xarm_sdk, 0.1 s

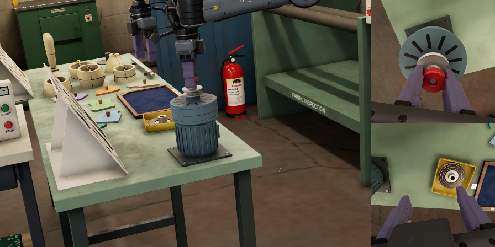R 261 -252 258, 0 0 -100, 0 -100 0, 73. L 261 2 218, 0 0 -100, -67 -74 0, 32. Base. Camera 1122 1438 644, -47 -82 -31, -84 53 -11
right.set_servo_cartesian([261.4, -252.1, 257.9, 179.9, -0.3, 0.2])
right.set_gripper_position(660)
left.set_servo_cartesian([260.9, 1.6, 218.0, -180.0, 0.0, -42.2])
left.set_gripper_position(292)
base.move(0.0, 0.0, 0.0)

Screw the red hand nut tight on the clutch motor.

left.set_servo_cartesian([260.9, 1.4, 218.1, -180.1, 0.0, -42.1])
left.set_gripper_position(424)
base.move(-0.1, -0.1, 0.0)
